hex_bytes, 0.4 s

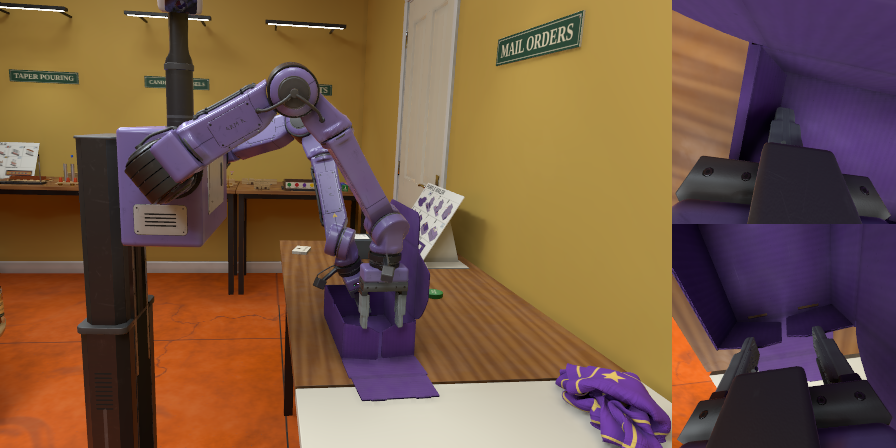R 113 415 1053, 0 100 1, 99 0 16, 67. L 93 479 1290, 35 91 22, 22 15 -97, 0. Base. Camera 1306, 1 19 98, 100 -4 0

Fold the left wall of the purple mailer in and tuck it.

8007FB7EE8008008004BF7F6814822800800800FFC800800800
